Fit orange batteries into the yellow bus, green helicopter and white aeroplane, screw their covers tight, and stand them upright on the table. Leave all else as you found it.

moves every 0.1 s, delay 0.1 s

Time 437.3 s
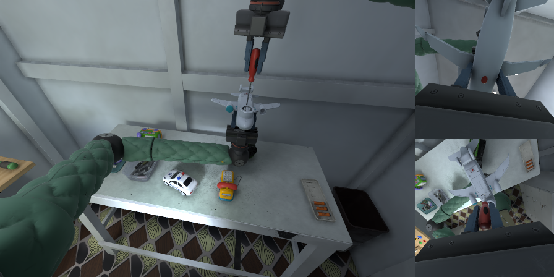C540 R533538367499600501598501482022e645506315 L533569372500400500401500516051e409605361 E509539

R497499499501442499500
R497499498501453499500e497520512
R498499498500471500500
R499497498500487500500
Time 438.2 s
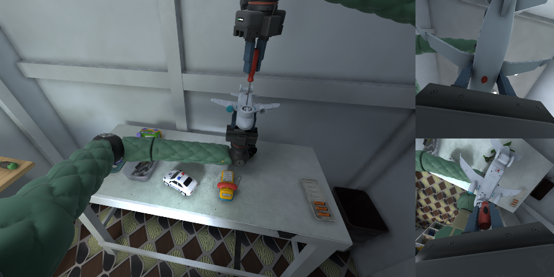C540 R532538367499600502587500550022e644513319 L533569372500400500401500516051e409605361 E509539

R499509498500506499500
R499506499500509499500
R499503499501512500500
R500501499501517500500e500498499
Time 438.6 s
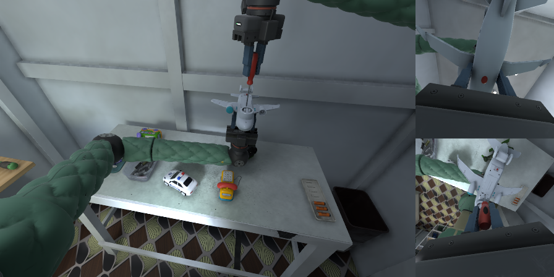C540 R532540367500600501592500540022e645513318 L533570372500400500401500516051e409605361 E509539

R500501499500520500500
R499499498500497500500 L499499499500500500500
L499499499
hold
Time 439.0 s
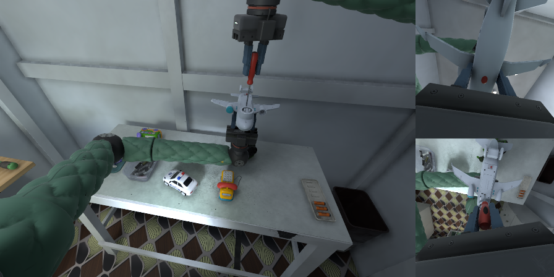C540 R532540367500600502594500534022e645513318 L533570372500400499401500517051e409605361 E509539

hold
hold
R499501499501503500500
R500504500501508500500
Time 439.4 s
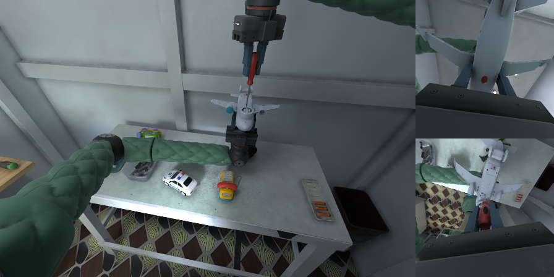C540 R532540367500600502594500534022e645513318 L533570371500400500401500517051e409605361 E509539

R500504501501524501500e501499499
R501502500501541501500e501492496
R501500499501549501500
R501501498501550501500e501489494
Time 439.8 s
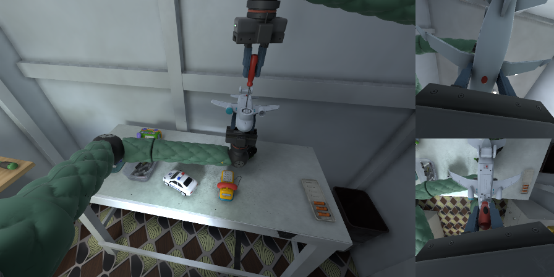C540 R532541367500600502600501491022e646509316 L533571372500400500401500517051e409606361 E509539

R501501499501551501500
R501501499501552501500e499486493
R501501498501552501500
R501501498501551501500e499486493
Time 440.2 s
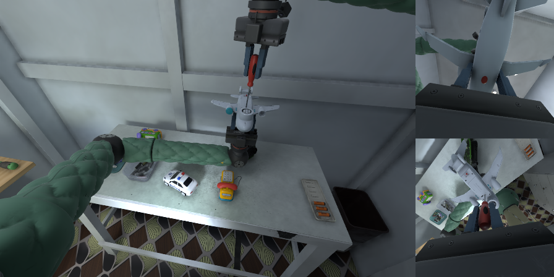C540 R533541367499600502567502426022e646501312 L533571372500400500401500517051e409606361 E509539

R500501498501551501500
R499501497501552501500e497485493
R499502497501551500500
R499501497501552501500e494484493
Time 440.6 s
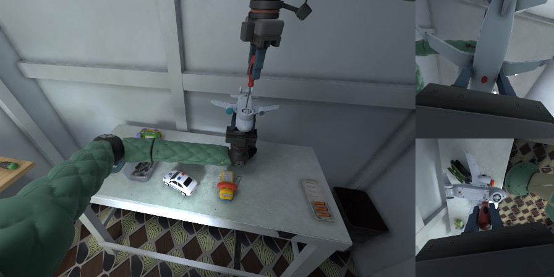C540 R533541366499600502498502400022e645493307 L533571372500400500401500517051e409606361 E509539

R498501498501551501500
R498501498501551501500e493483494
R498501498500551501500
R498501498501551501500e491482494
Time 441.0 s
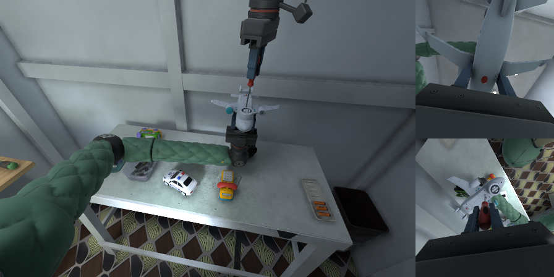C540 R533541365500600502429501429022e643485302 L533571372500400500401500517051e409606361 E509539

R498502499501551501500
R497501499501552501500e489481493
R497501499500551501500e487480493
R497501499501550501500
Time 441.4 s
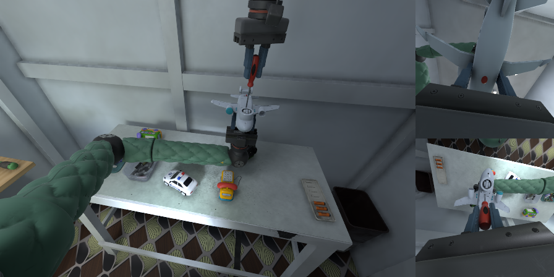C540 R532541365500600502400500497022e639475297 L533571372500400500401500516051e409606361 E509539

R498501500501552501500e486480493
R498501500501551501500
R498501501501552501500e482478492
R498501501501549501500
